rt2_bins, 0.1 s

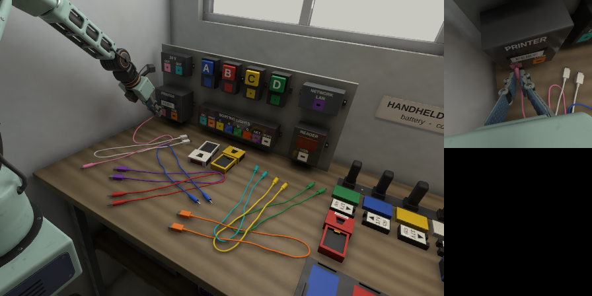R 682 313 879, 60 4 -80, 7 -100 0, 11. Base. Camera -11 -394 1307, 75 42 -52, 53 -84 8

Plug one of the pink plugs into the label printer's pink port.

0 130 128 128 128 127 128 255 128 128 128
